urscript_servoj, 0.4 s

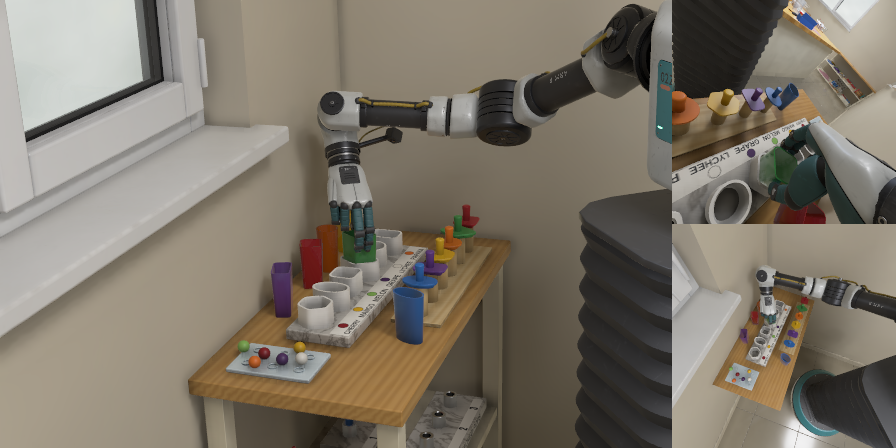R joints 23 57 59 87 -104 -103, 356 -553 95, 1 1 -100, 12 99 1, 39, tips 15 19 124, 24 72 125, 6 73 125, -10 42 56, -22 41 51. Torso joints 393. Base. Camera 882 1241 809, -24 -91 -34, -96 28 -5
servoj([0.4021, 0.9906, 1.0329, 1.5233, -1.8083, -1.8049])
rq_move(151)
set_thumb([0.015, 0.019, 0.124])
set_index([0.024, 0.072, 0.125])
set_middle([0.006, 0.073, 0.125])
set_ring([-0.010, 0.042, 0.056])
set_little([-0.022, 0.041, 0.051])
set_torso([0.393])
set_base([0.000, 0.000, 0.0000])

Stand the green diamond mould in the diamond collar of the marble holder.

servoj([0.3589, 1.0677, 1.1612, 1.6341, -1.8097, -1.6962])
rq_move(121)
set_thumb([0.015, 0.014, 0.124])
set_index([0.024, 0.080, 0.125])
set_middle([0.006, 0.079, 0.125])
set_ring([-0.010, 0.041, 0.062])
set_little([-0.021, 0.040, 0.056])
